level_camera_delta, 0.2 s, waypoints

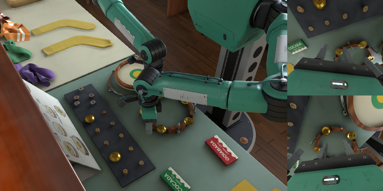R 28 781 791, 1 100 -1, 25 0 97, 52. L 5 781 634, 0 100 1, -9 -1 100, 52. Base. Camera 877, -1 71 71, 100 1 0

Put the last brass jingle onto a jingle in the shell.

R439502485499474501500 L468503476500484500500 B500500500
